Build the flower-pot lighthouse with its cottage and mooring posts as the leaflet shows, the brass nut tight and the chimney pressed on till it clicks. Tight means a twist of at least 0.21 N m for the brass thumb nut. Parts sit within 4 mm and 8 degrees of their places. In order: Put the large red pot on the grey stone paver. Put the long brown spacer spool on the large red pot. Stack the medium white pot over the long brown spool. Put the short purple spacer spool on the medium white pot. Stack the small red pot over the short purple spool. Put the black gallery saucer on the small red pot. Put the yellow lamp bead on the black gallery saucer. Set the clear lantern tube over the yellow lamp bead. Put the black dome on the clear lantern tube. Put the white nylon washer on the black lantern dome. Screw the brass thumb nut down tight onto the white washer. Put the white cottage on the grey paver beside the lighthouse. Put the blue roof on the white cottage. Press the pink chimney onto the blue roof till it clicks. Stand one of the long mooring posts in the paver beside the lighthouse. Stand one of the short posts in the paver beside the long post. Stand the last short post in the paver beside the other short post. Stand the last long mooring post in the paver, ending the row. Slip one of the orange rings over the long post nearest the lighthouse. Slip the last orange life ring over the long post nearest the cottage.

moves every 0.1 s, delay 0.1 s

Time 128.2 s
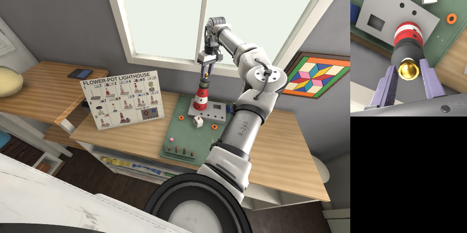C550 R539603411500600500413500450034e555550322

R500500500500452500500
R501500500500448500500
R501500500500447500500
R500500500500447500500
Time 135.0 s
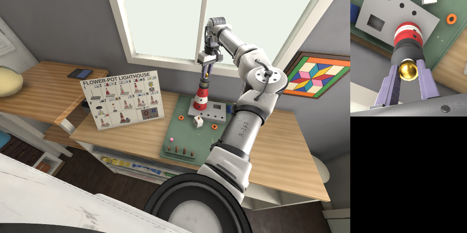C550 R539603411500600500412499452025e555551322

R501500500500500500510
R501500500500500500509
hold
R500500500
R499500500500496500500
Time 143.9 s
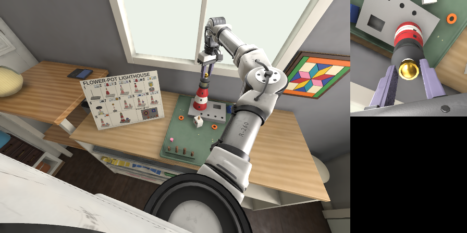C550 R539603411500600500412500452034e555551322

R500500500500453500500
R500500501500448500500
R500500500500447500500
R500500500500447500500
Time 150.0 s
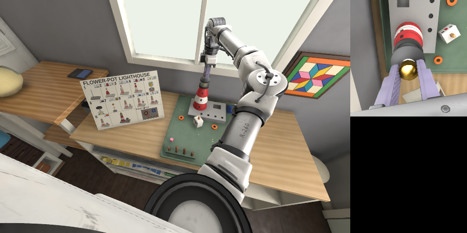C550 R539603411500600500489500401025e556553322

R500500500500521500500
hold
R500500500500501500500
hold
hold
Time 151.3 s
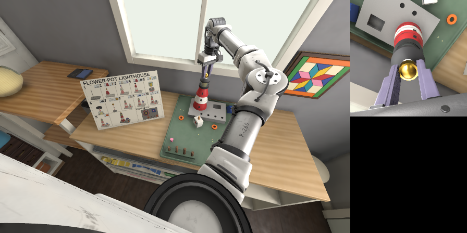C550 R539603411500600500413500451025e555552322

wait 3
R500501500
hold
hold
R500501500500501500510
R500501500500501500509
hold
hold
R500500500500488500500
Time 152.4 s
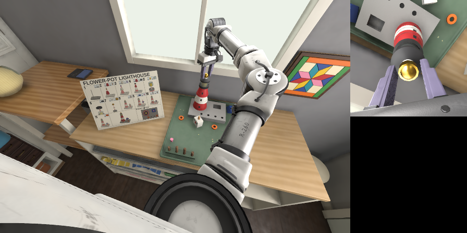C550 R539603411500600500412500452034e555552322

R500499500500467500500
R500500500500453500500
R501500500500448499500
R501500500500447499500
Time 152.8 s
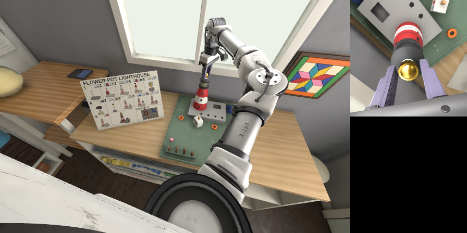C550 R539603411500600500439500421034e556552322

R500500500499447500500
R499500500499448500500
R499500500500448500500
R500500500500447500500
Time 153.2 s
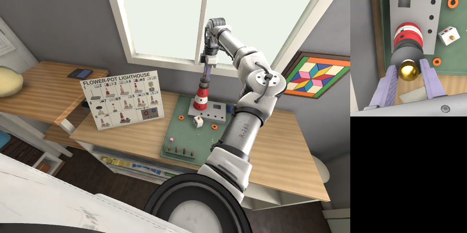C550 R539603411500600499513499401034e555553322

R501500500500447500500
R500500501500447500500
R500500500500447500500
R500500500500447500500
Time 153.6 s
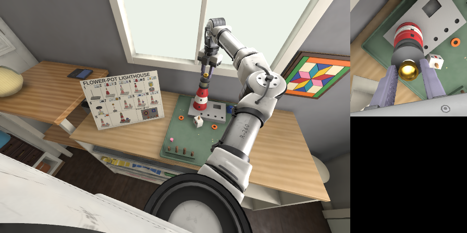C550 R539603411500600500579500439034e556554322

R500500500499448500500
R500500500499448500500
R500500500500447500500
R500500500500447500500
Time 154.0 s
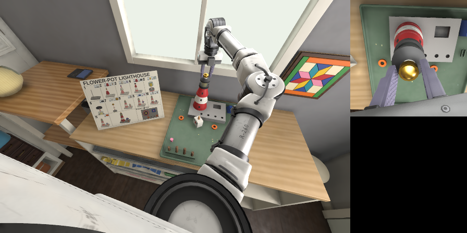C550 R539603411500600500599500513034e556555323

R500500500500447500500
R500500500500447500500
R500500500500447500500
R500500500499448500500
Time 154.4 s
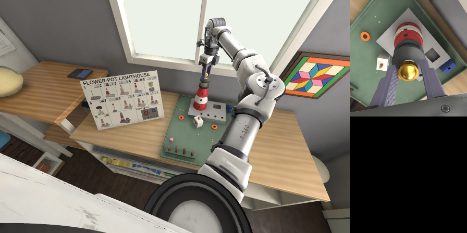C550 R539603411500600500561500579034e556556323

R500500500499448500500
R500500500500447500500
R500500500500447500500
R500500500500459500500
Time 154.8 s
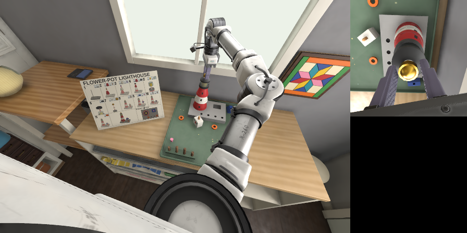C550 R539603411500600500487500599034e556556323

R500500500500480500500
hold
hold
R500500500500500500466
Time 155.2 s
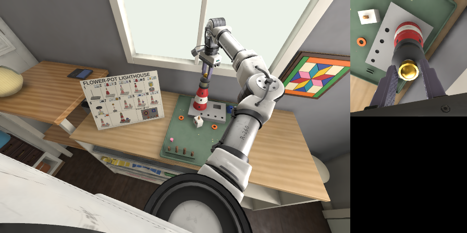C550 R539603411500600500452500587034e556556323

hold
hold
hold
hold
hold
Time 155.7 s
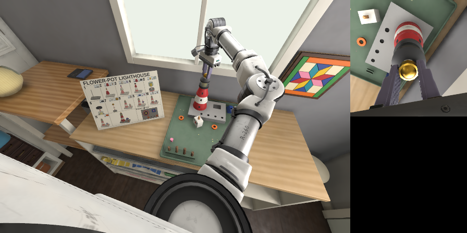C550 R539603411500600500451500587025e556556323

R500500500500505500500
R500500500500513500500
R500500500500515500500
R500500500500509500500
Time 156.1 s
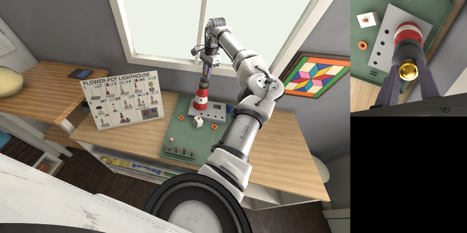C550 R539603411500600500461500592025e556556323

hold
hold
hold
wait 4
R500500500500514500500
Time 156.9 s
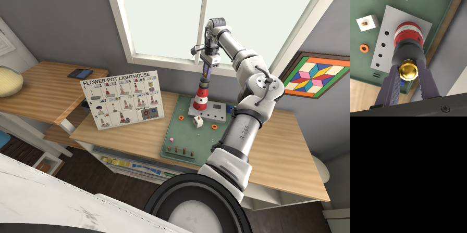C550 R539603411500600500465500594025e556556323

R500500500500526500500
R500500500500520500500
R500500500500508500500
R500500500500503500500
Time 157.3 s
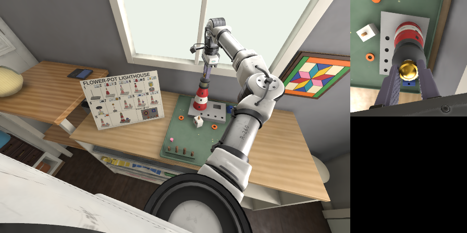C550 R539603411500600500487500599025e556556323

hold
R500500500500502500511
hold
hold
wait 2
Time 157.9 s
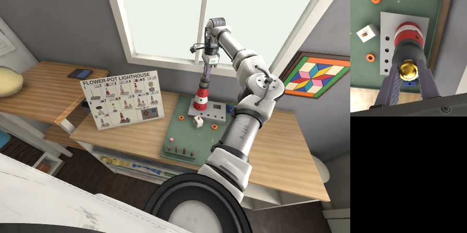C550 R539603411500600500488500599028e556556323

hold
R500498500
R500489500
R499479498500501500500
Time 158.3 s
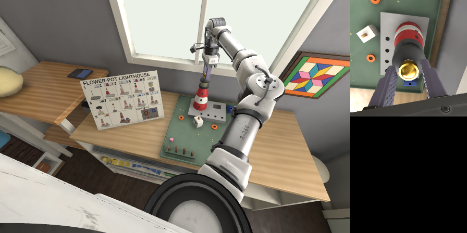C550 R539603411500600500489500599036e556556323

R497478488500506502500
R496484477500512503518
R495494470501516504500e530503475
R493503467501518505500
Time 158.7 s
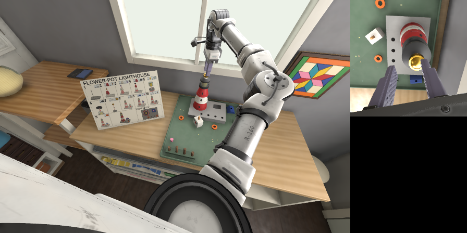C550 R538595406498600500498500600036e560552319

R493517469500519506500
R494528472501518505500
R496528480502518505500
R497522487503518505500
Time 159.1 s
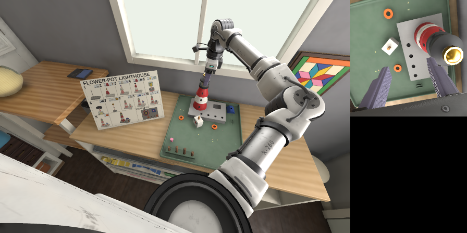C550 R535601393491600503525499597054e573557308

R498520490503519505500
R498522490503519504500
R498524490503518504500
R498525491504518504500
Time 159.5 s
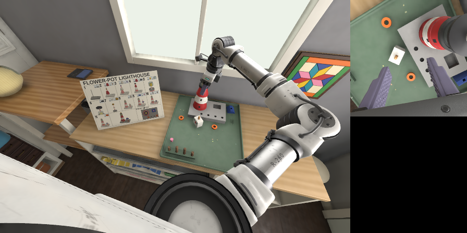C550 R534610388487599511551497586054e580563300

R498527490504519504500
R498528489504519504500
R498530489503518504500
R498531490503518504500
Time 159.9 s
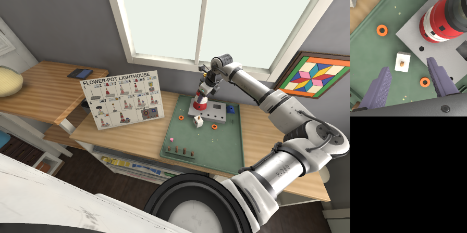C550 R533621383485597520573497568054e585570292

R499531490504518504500
R499529490504517504500
R499523492503513503500
R500516495502509502500
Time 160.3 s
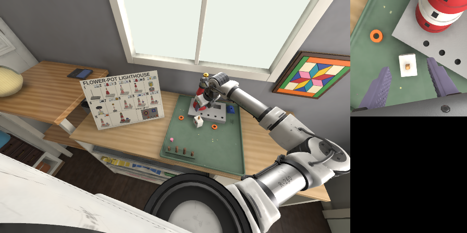C550 R532634379486595529589499546054e588578284

R500508497
R500502499500501500500
R500500500
hold
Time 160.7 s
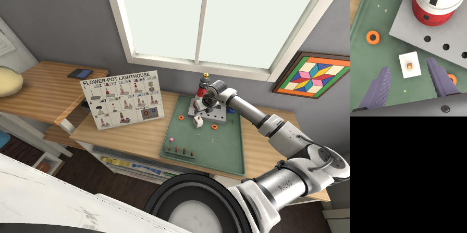C550 R532639377487594532592500539054e588581282

R500501500
R499508500
R498516500
R498523500
R500525500
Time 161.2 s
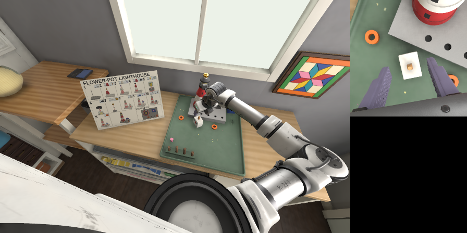C550 R532642377487594531592500539054e588582282

R500526500
R500525500
R500521500e498514498
R500515499
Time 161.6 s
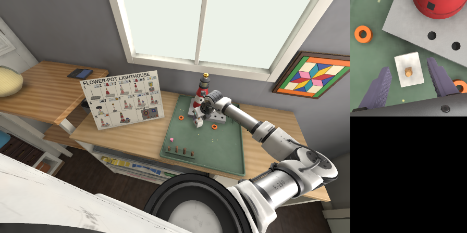C550 R532653377487594531592500539054e587588282

R501511499
R500509500
hold
hold
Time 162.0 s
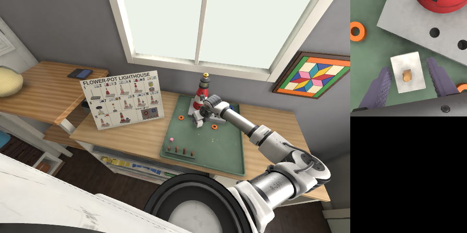C550 R532658377487594531592500539054e586591282

hold
R500500500500500500460
R500500500500500500460
R500500500500500500460
R500500500500500500460
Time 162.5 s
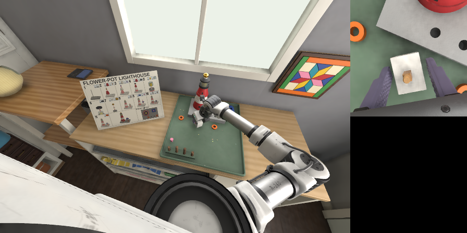C550 R532659377487594532592500539045e586592282

R501500500500500500490
R500500500500500500490
R501495500500500500490
R502485500
R508477500500496500500
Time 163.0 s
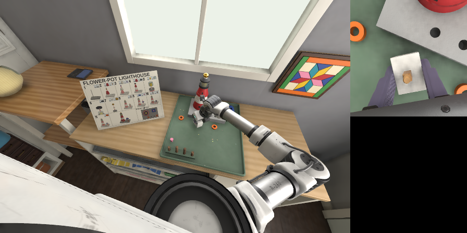C550 R532658377487594531592500539037e586591282

R516472500500489500500
R525473503499484501500
R532475508499483501500
R533482514500483500500
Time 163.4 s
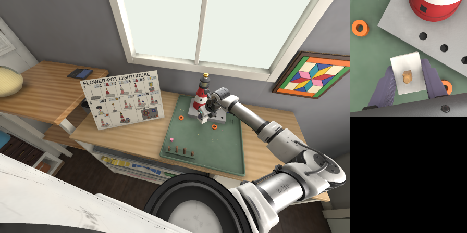C550 R538647378483594529586500551037e589585280

R532491519500484500500
R528498522500484500500
R524501521500483500500
R521503519500483500500
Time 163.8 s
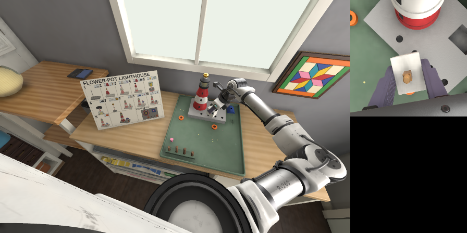C550 R552643385475594524571501571037e588583284

R521504520500482500500
R522505522501482499500
R523506524501482499500
R524506525500483500500
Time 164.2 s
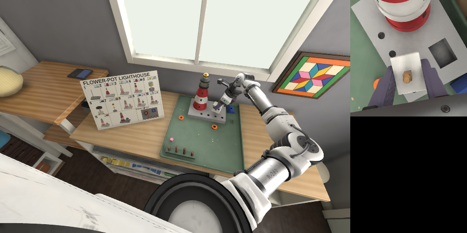C550 R561645394470594517550501587037e582584294

R524507525500484500500
R521507522501486499500
R515505517501490499500
R509502510500494499500
